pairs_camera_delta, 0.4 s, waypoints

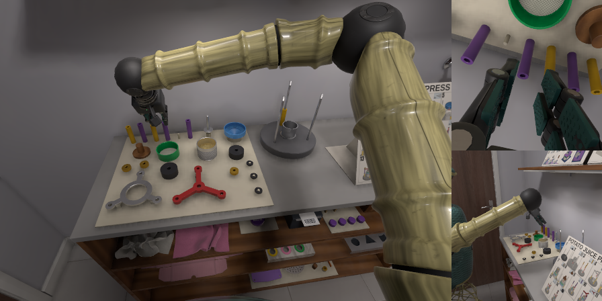R -230 -114 706, -8 25 96, -99 9 -10, 30. Base. Head -3 41. Camera 525, 0 -75 -66

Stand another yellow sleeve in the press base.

position x=-46 y=+24 z=+30 rotation rx=+0.2 ry=-0.3 rz=+0.1 | base forward=+0 left=+0 turn_left=+0.0
